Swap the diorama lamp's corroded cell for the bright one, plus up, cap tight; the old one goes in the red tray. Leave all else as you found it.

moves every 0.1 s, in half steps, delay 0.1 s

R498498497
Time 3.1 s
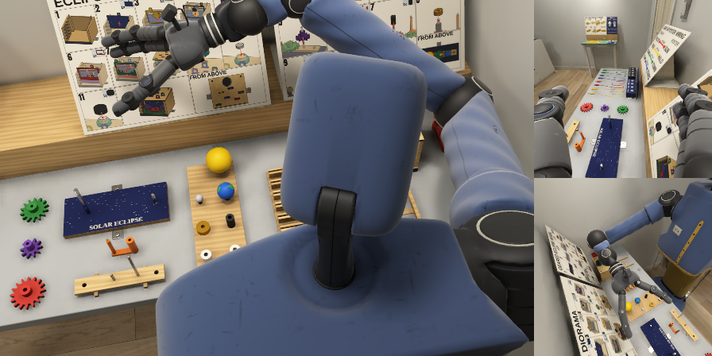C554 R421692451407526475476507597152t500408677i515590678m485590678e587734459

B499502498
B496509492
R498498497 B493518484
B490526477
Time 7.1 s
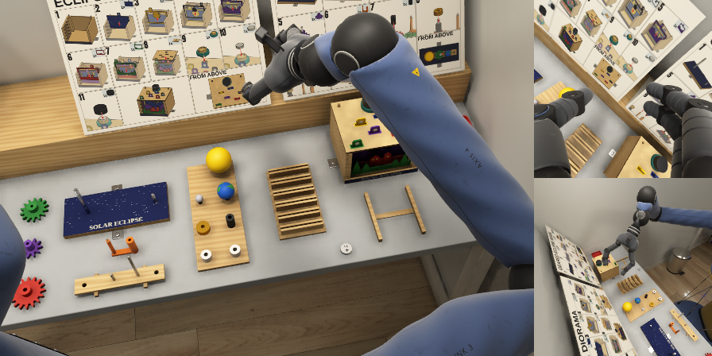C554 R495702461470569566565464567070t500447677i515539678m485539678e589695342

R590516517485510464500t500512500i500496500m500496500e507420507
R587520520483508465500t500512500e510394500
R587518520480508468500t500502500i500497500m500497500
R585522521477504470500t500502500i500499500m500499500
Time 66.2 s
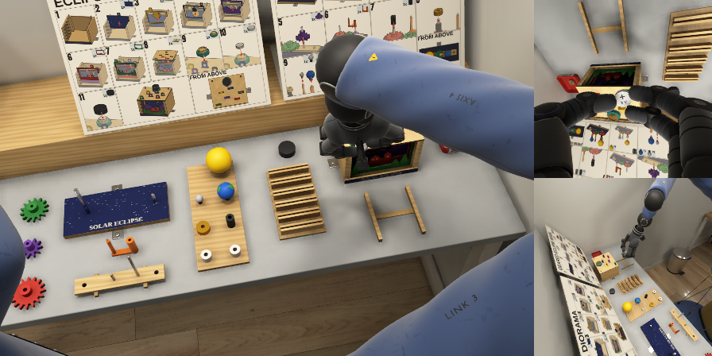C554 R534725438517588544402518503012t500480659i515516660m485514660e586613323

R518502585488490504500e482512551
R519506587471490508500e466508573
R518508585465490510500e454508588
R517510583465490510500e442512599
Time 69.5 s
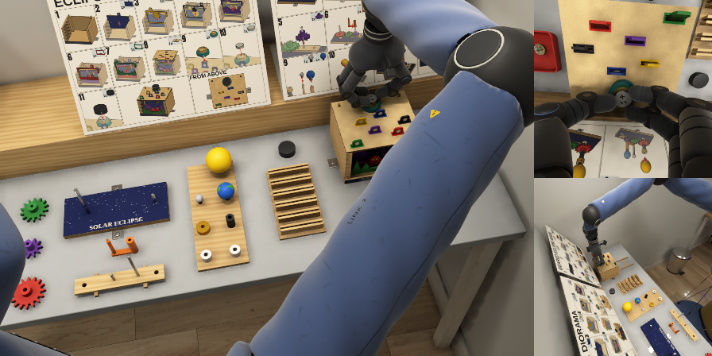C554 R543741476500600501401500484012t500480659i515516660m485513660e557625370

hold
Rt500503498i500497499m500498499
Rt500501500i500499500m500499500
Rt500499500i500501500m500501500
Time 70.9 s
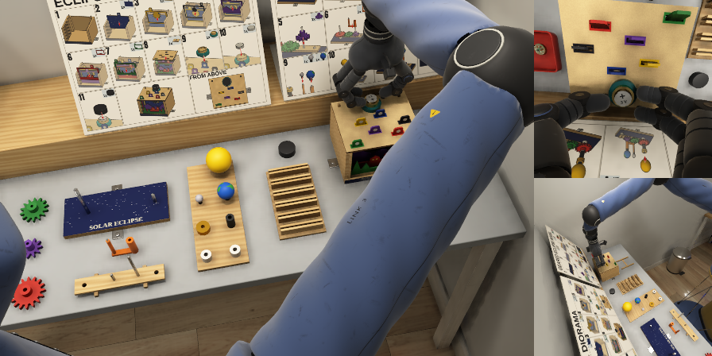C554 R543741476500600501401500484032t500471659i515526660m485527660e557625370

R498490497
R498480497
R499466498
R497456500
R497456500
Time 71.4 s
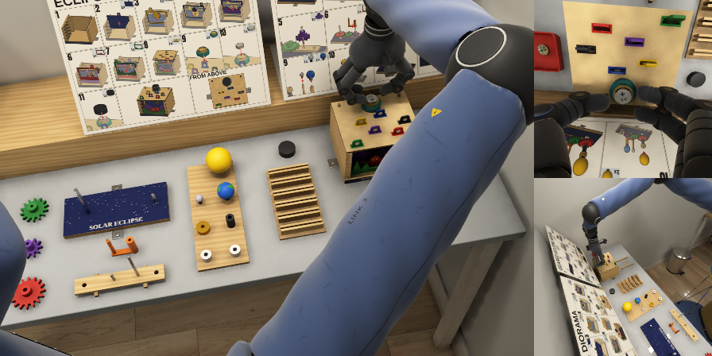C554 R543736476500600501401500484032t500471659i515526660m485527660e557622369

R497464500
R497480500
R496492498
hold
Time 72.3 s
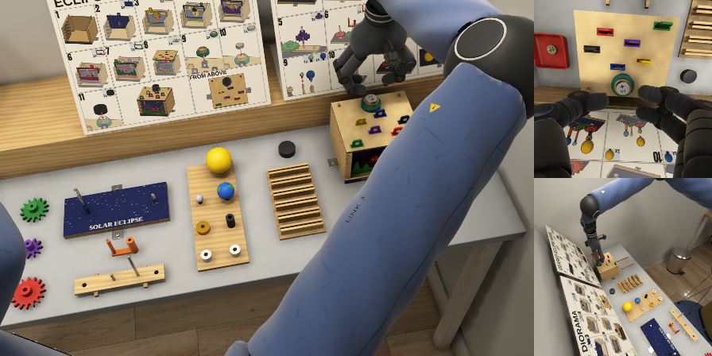C554 R543731476500600501401500484055t500461669i515538670m485538670e556619368

Rt500450509i500547509m500547509
Rt500466500i500530501
Rt500483497m500514499
Ri500509498m500509498
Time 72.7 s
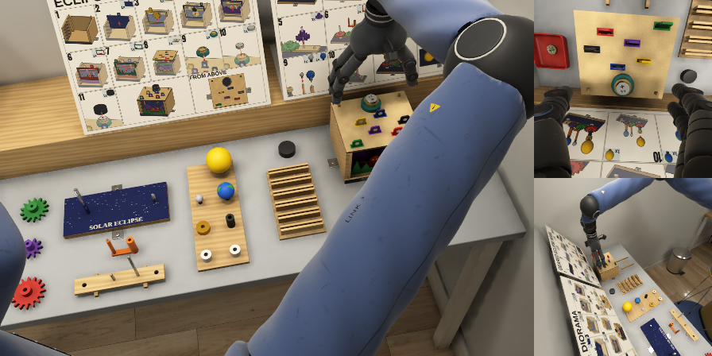C554 R543731476500600501401500484151t500411677i515584679m485584679e556619368

Rt500497499
R494496499t500505500i500497499m500496499
R479494495t500512500i500488500m500488500
R460492492t500512500i500489500m500488500
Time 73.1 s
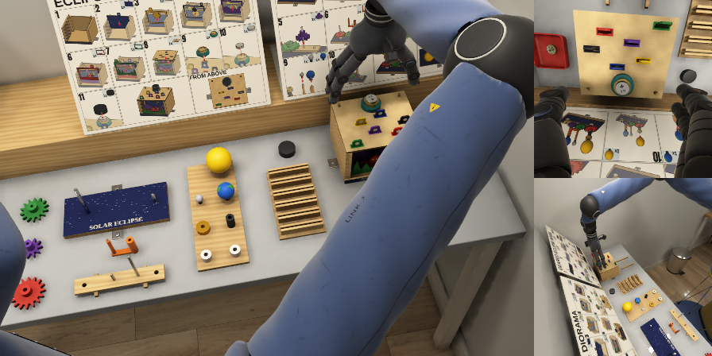C554 R541731475500600501401500484145t500415677i515582679m485582679e556619368

R440490488t500510499i500489499m500489499
R424488485t500507500i500489500m500489500e484492509
R407488482t500506500i500489500m500489500e479490512
R396486480t500506500i500488500m500488500e479492515
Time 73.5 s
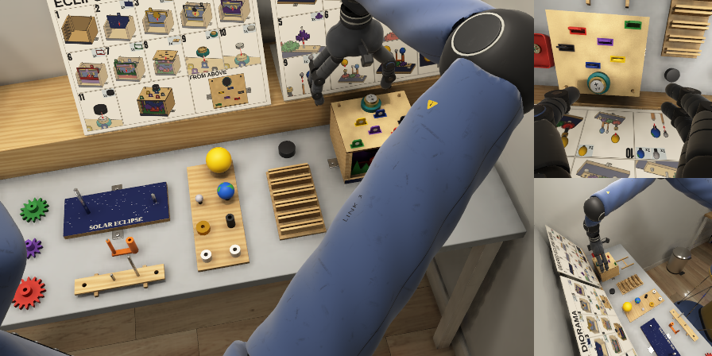C554 R523729472501600501401501484116t500427677i515566678m485565678e553616369

R393488480498500501500t500507500i500489500m500488500e477496519
R396494480t500508500i500488500m500488500e475500520
R400516482t500509500i500488500m500488500e478514525
R412542483t500509500i500488500m500488500e483528529
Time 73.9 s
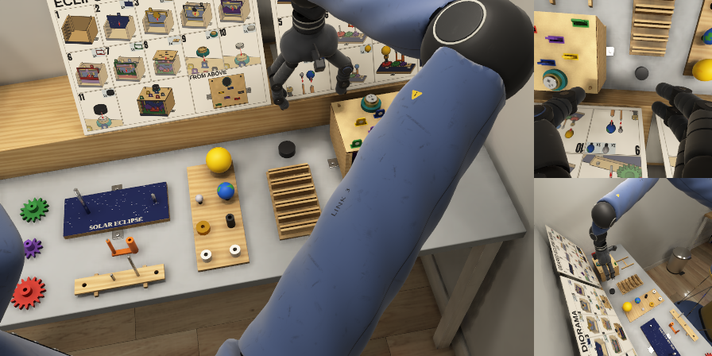C554 R502731468501600500401501484091t500437677i515551678m485550678e548615372

R440572488t500509500i500488500m500488500e492546530
R468590493t500509500i500488500m500488500e502560528
R488590496t500509500i500489500m500490500e507564524
R495578496t500510500i500495500m500495500e508556519
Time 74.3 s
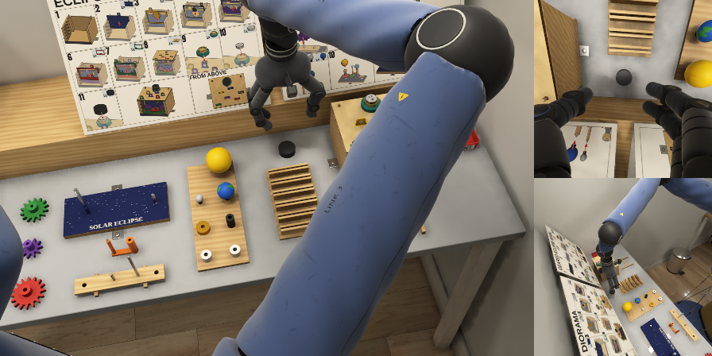C554 R496749467500600500401500484066t500449677i515538678m485537678e548626378

R498560497t500511500i500496500m500496500e505542514
R498540497t500512500m500498500
R497518500t500501500m500498500
R497504500t500503499i500495499m500496499
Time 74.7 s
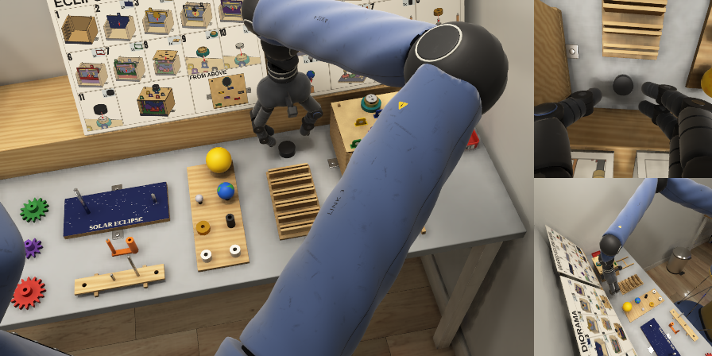C554 R496757467500600500401500484054t500458677i515535678m485534678e548631380

Rt500505500i500499500m500499500
Rt500504500i500499500m500499500
R499500498t500503500i500498500m500498500
R499514498i500499500m500499500
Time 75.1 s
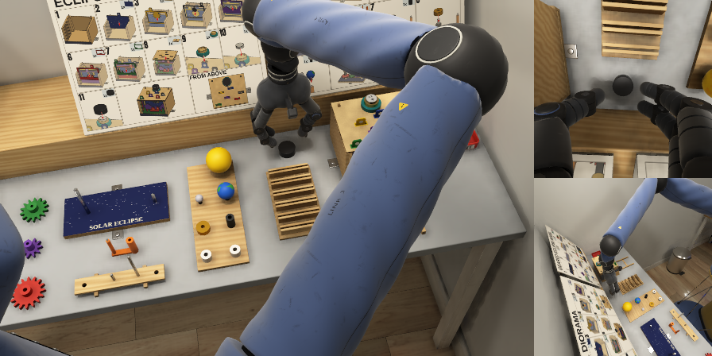C554 R496757467500600500401500484048t500462677i515533678m485533678e548632380

R499528498t500505499i500497499m500497499
R499540498t500504500i500499500m500499500
R500544497t500502500i500498500m500498500
R500536497t500504499i500496500m500496500
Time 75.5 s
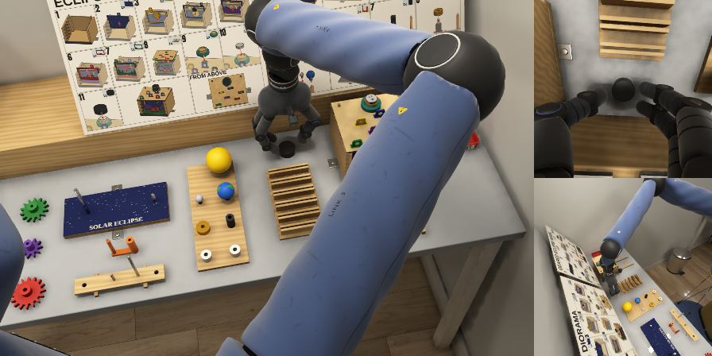C554 R496765467500600500401500484042t500466676i515531678m485531678e549637381

R499522498t500502500i500499500m500499500
R496510498t500501500i500501500m500502500
Rt500499501
hold
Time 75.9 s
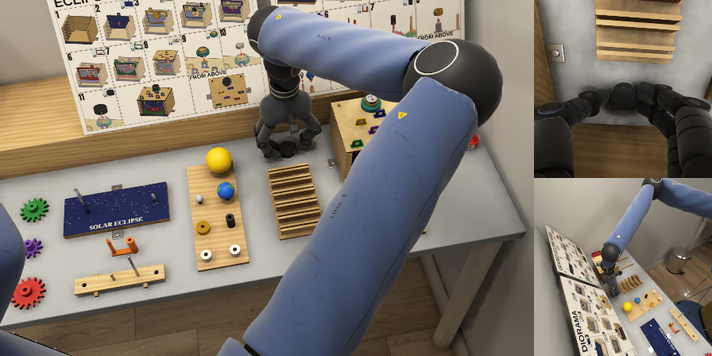C554 R496769467500600500401500484041t500467677i515531678m485531678e549639382

hold
Rt500505500i500496500m500496500
hold
Rt500506500i500496501
Rt500505500i500496500m500496500
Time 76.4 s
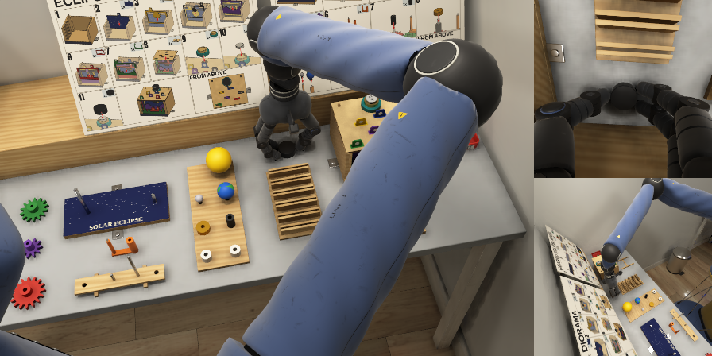C554 R496769467500600500401500484034t500471677i515528678m485528678e549639382

Rt500500499i500495500m500501500
Rt500504498i500497499m500498499
Rt500508497i500496498m500495498
Rt500510498i500495498m500494499
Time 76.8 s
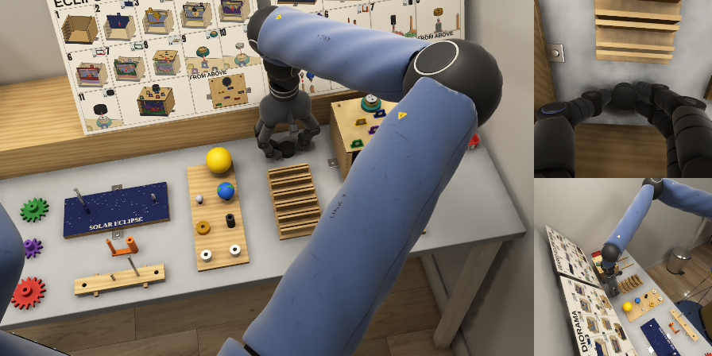C554 R496769467500600500401500484031t500473676i515526678m485528677e549639382

R497494500t500507498i500496498m500496499
R497484500e496490501
R497468500i500494499m500495499
R497448500i500494499
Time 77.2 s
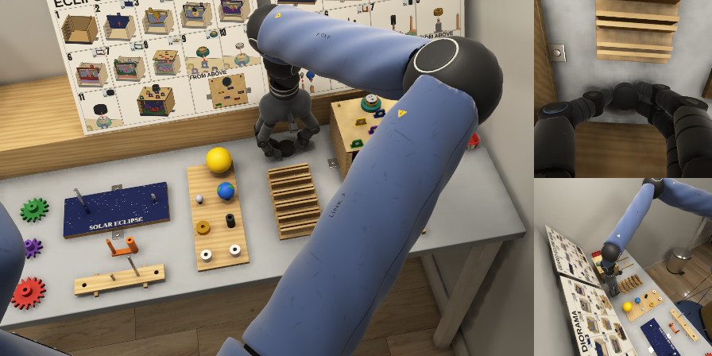C554 R496765467500600500401500484031t500474676i515527678m485528678e549637381

R500432500
R500412500
R500398500t500507498e492442481
R504390502t500508498i500493498m500494498
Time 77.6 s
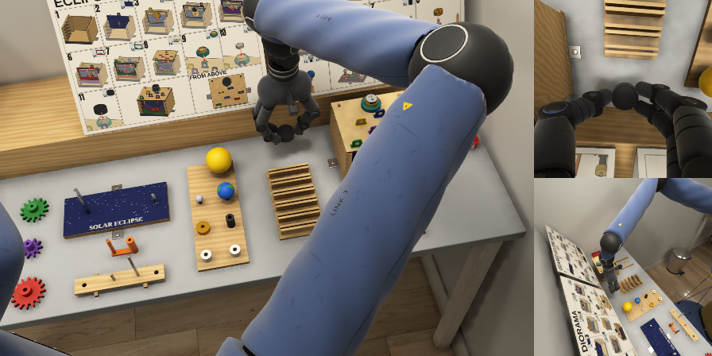C554 R496749467500600501401500484031t500474676i515526678m485528678e549626377

R517394503499498498500t500509497m500493498
R539410507500488500500
R560432512498478501500
R575458513497470500500t500508498e501474484
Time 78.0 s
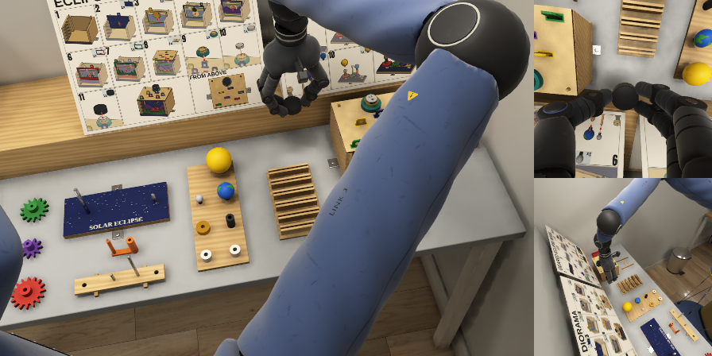C554 R507729469499600500404499473030t500474676i515526678m485528678e549616371

R582478516499466498500e502482489
R583490517502462499500e506492491
R584496515502462499500e505498494
R585498513502462499500e505500497
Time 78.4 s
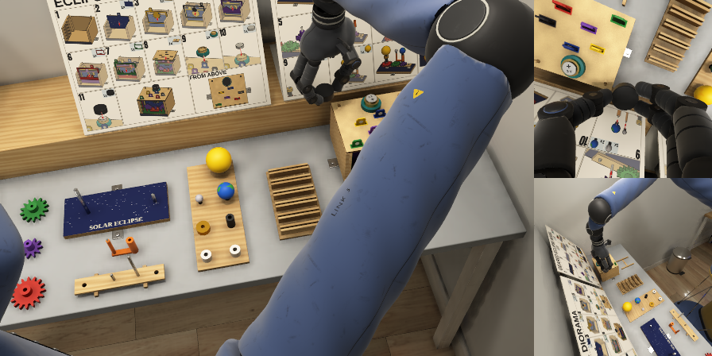C554 R523727472500600500413500450031t500474676i515526678m485528678e551612368

R584500515502464499500e501502502
R581504514500470497500
R570510512500476497500
R545520508e514534510
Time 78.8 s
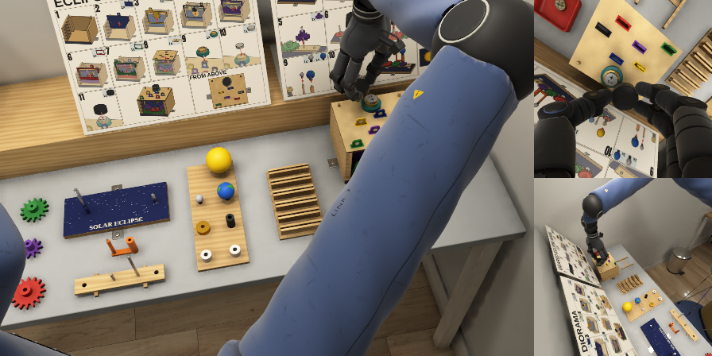C554 R542729475500600500428500431031t500474676i515526678m485528678e551612368

R521528502500496500500e521548509
R504518499e514536510
R497504500
hold
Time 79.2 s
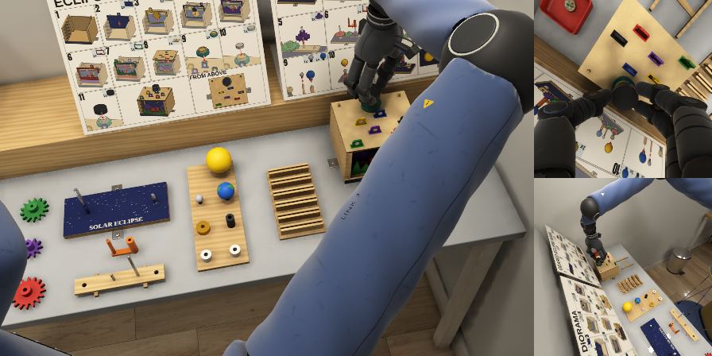C554 R543733476499600500428499430031t500474676i515526678m485528678e555618369

R496496498
R499498498
R502508499502500499500
R502518499
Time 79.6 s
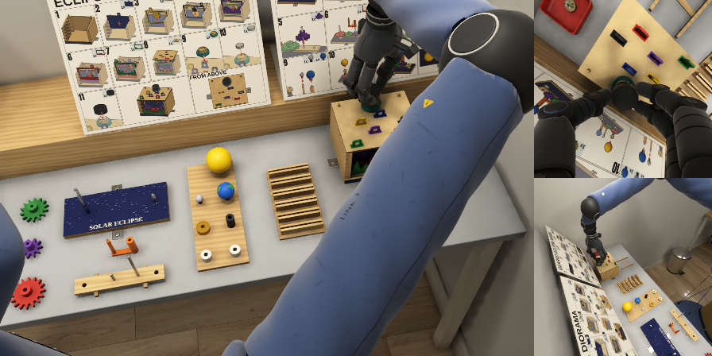C554 R544734475500600500428500430031t500474676i515526678m485528678e555618368

R502518499
R499512498
R497510500
R496508498
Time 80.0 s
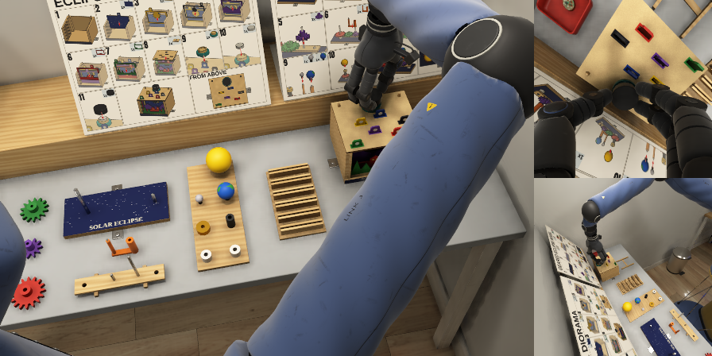C554 R544738476500600500428500430030t500474676i515526678m485528678e556621369

R497504500
hold
hold
R499500498499516498500
R498500497499536498500
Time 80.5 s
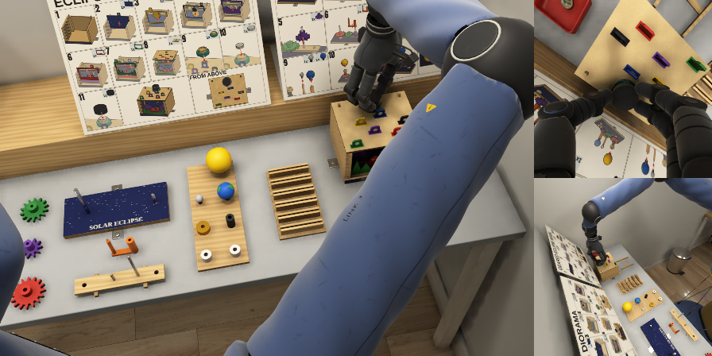C554 R544738476500600500426500433030t500474676i515526678m485528677e556621369

R498500497502566499500
R499500496502590499500e516532501
R497500495500602500500
R495500496500604500500
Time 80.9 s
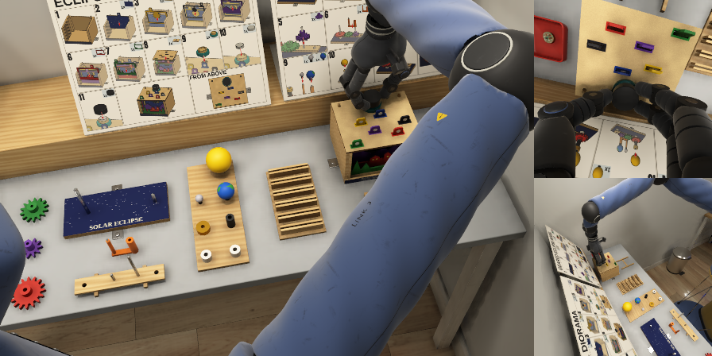C554 R544738475500600500400500496030t500474676i515526678m485528677e559627369

R496500498500602500500
R496500498500600500500e509536509
R496500498499576498500
R496500498499536498500
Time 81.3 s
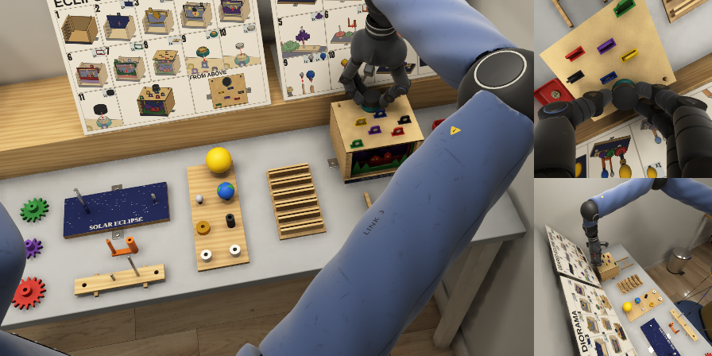C554 R543738475501600500416500554030t500474676i515526677m485527677e562633369

hold
hold
R497496500
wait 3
Rt500507498i500495499m500495499
Rt500503499i500498499m500498499
Rt500499500i500501500m500501500
R497486500t500499500i500501500m500501500e492490503
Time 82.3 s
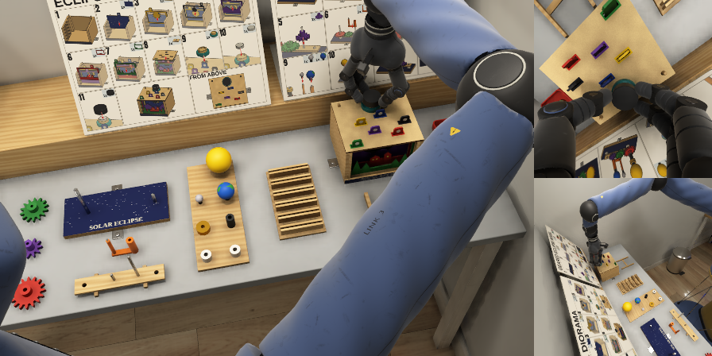C554 R543738475501600500416501555031t500473677i515526677m485528677e562633369

R498474501501496502500i500501500e490480502
R498474501501462502500e487476502
R497488500500424500500t500499500m500499500
R498496501500404500500t500498500
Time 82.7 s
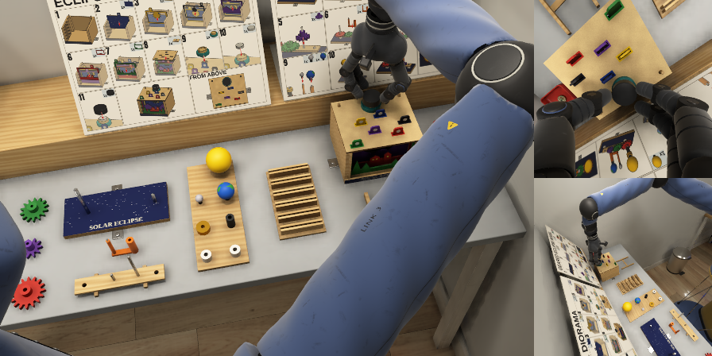C554 R543734475500600500404500529034t500472677i515527678m485529677e560627368

R498498501500400500500
R498498501500398500500e479474505
R497496500500396500500i500501501m500500501
R494496499500394500500
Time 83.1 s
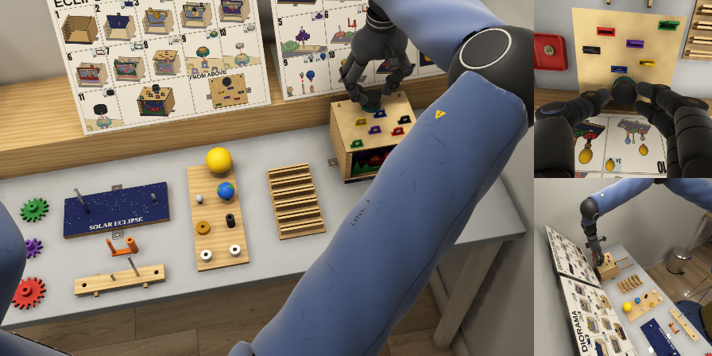C554 R544735476500600500410500456035t500470677i515528678m485528678e556621369

R496496501500394500500e475472506
R497498500501394502500
R496496501501394502500
R496498498502394499500e469470507
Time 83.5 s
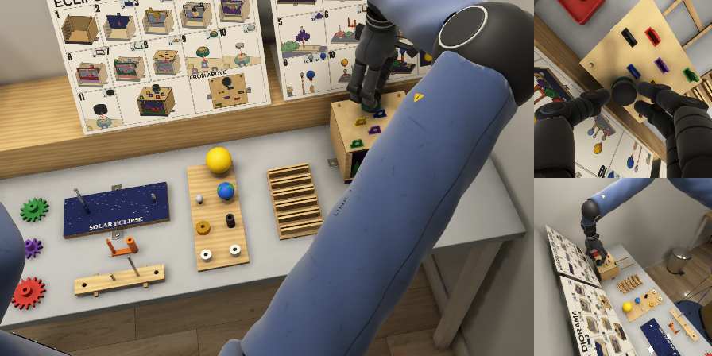C554 R543735476499600500459499409036t500470677i515528678m485528678e551614369

R496496498502394499500
R493496497500396500500
R496496498501396502500
R496498498501398502500
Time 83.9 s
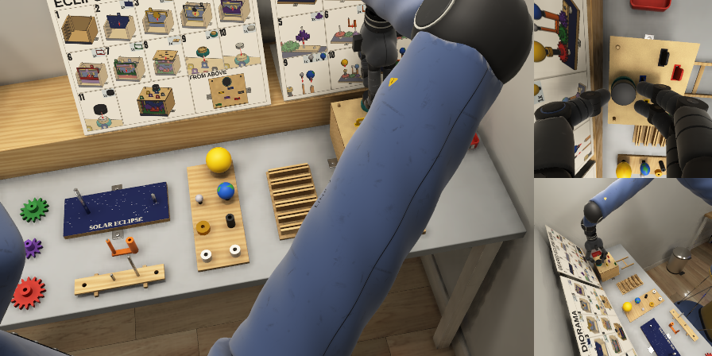C554 R543735476500600500536500407036t500470677i515528678m485528678e543606370

R498496497501400502500
R496496498500404500500e485494506
R496496498502404499500e498506504
R498498497501404502500e504510502
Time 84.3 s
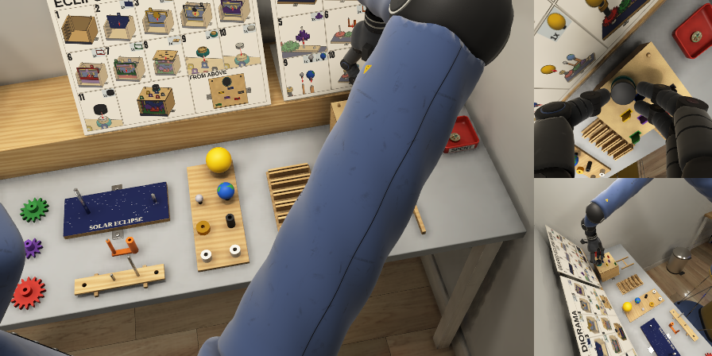C554 R542735475500600500593500464036t500470677i515528678m485528678e540602370

R498498497501404502500e503508505
R498496497500414500500e502508506
R496496498500448500500
R497498500500482500500
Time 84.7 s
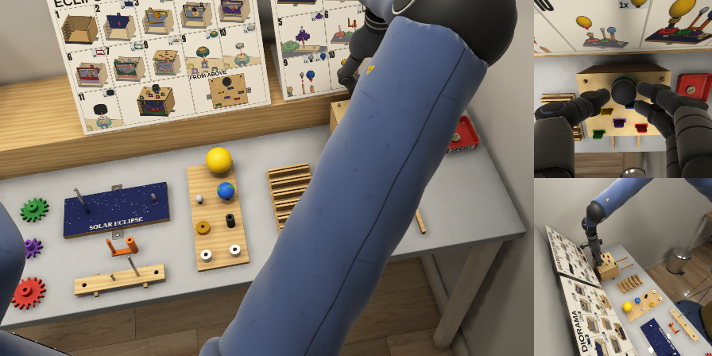C554 R543735475500600500598500521036t500470677i515528678m485528678e540602370

hold
hold
R497498500500504500500t500505500i500494500m500494500e509518506
R497498500502508499500e513522505
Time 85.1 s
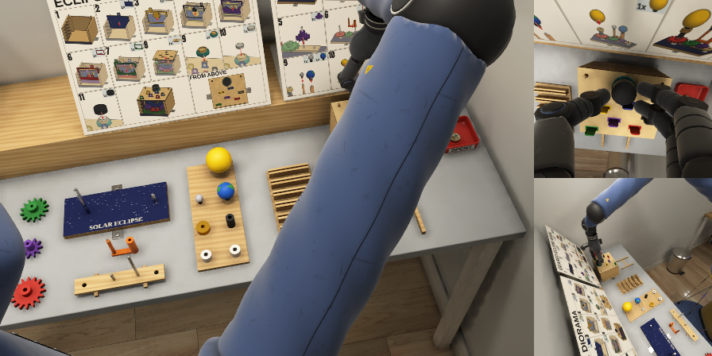C554 R543735475500600500598500521033t500471677i515527679m485527678e541602370

R499498498500510497500t500505500i500494500m500494500e509518506
R497496500499508498500t500502499i500498499m500498499
R497500500500506500500t500505498i500496498m500497498
R497504500500508500500
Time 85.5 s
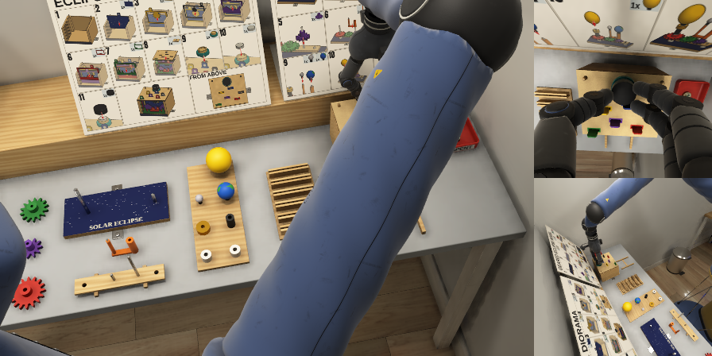C554 R543735475500600500599500515024t500476676i515522678m485522677e542604370

R499504498500520500500t500504499i500496499m500497499
R497506500500536500500i500497500
R497506500500566500500
R497504500500592500500m500498500
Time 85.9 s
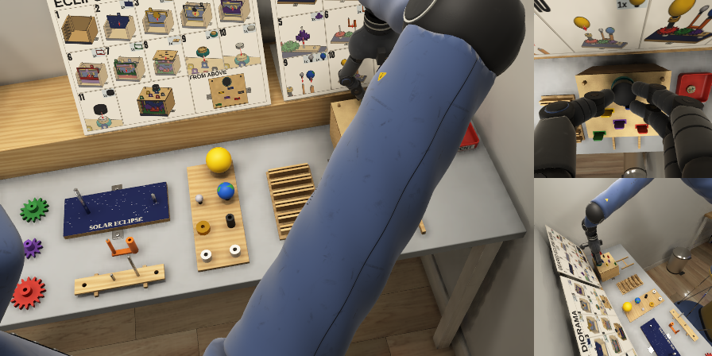C554 R543735475500600500600500495022t500476676i515522678m485521677e545607369

R498506501500606500500
R498506501500610500500
R498504501499610498500
R500506500499608498500
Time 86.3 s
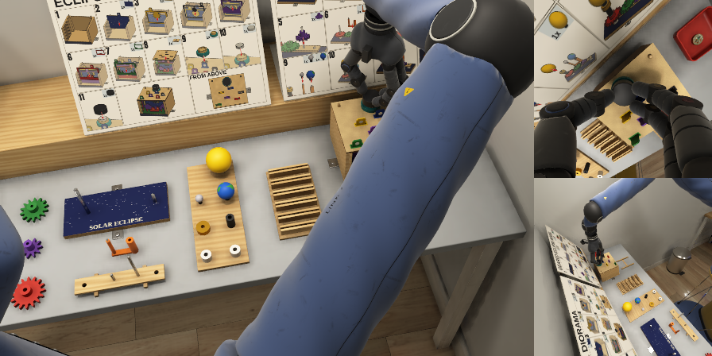C554 R543735476500600501568500427022t500477676i515522678m485521677e552616369

R500506500500608500500e522544507
R500504500500610500500
R502506499500608500500
R500506497500606500500
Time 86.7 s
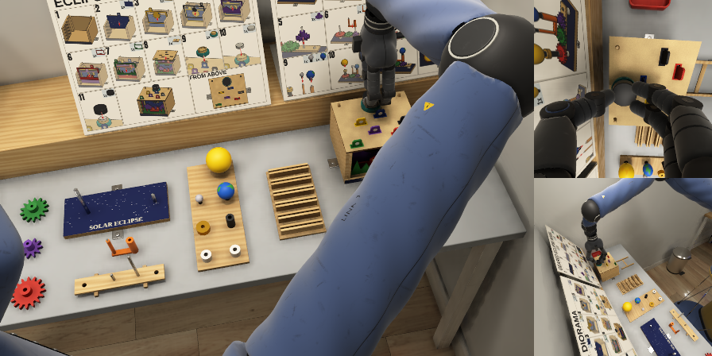C554 R543735476500600500495500400022t500477676i515522678m485522677e557623369

R500506497500604500500
R499506498500604500500e510538510
R499506498500604500500
R499506498499604498500
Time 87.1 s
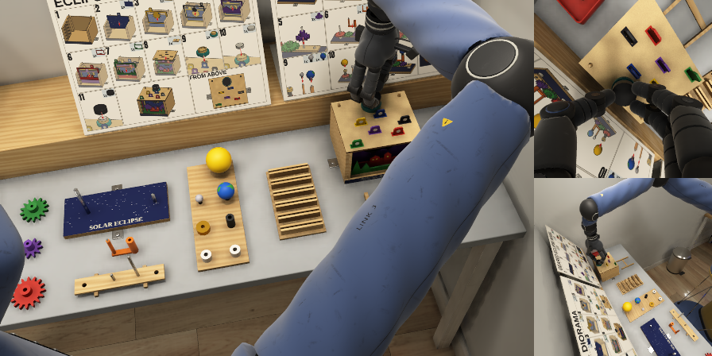C554 R543735476500600500427500432022t500477676i515521678m485522677e561630369

R500506497499602498500
R498506497500602500500e509534506
R498506497500600500500
R498506497500600500500
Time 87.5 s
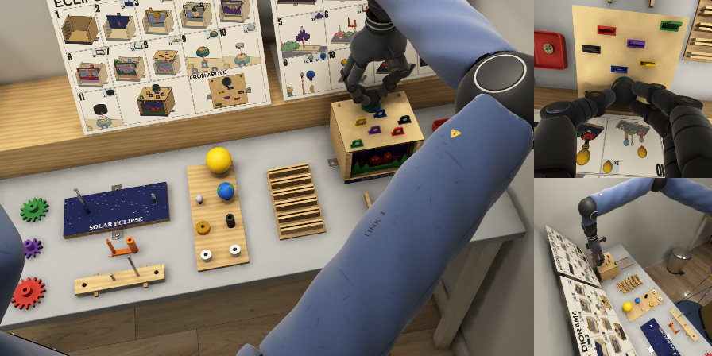C554 R543736475500600500400500509021t500477675i515521678m485522677e563636369

R498506497500598500500
R498506497499596498500e503526505
R498506497499596498500e499514506
R496504498500596500500e497508507
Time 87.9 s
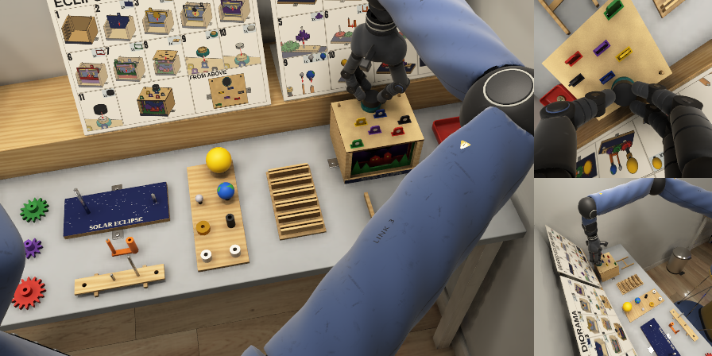C554 R543736475500600500424500565021t500478675i515521678m485522677e564639369

R498504497500596500500e500508503
R498506497500596500500e499512506
R496506498500598500500e497510507
R496504498500600500500e498506504
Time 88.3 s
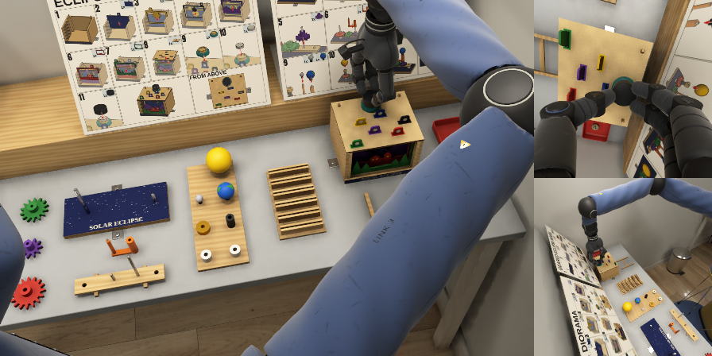C554 R543736475500600500494500600021t500477675i515521678m485522677e565639369

R496504498500600500500e497508507
R496506498500598500500e495510511
R496506498500598500500e497510507
R496504498500590500500e497510507
